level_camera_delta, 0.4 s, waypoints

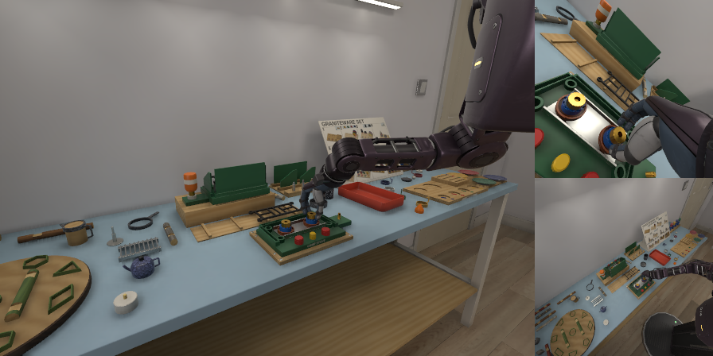R 119 296 644, -1 100 0, -50 0 87, 29, tips 12 18 104, 20 60 105, 5 60 105, -8 34 50, -18 33 45. Base. Camera 355, 0 29 96, 100 1 0

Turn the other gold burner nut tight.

R500500499499456499501t500500500i500500500m501501500r500499504l500500503 B500500500
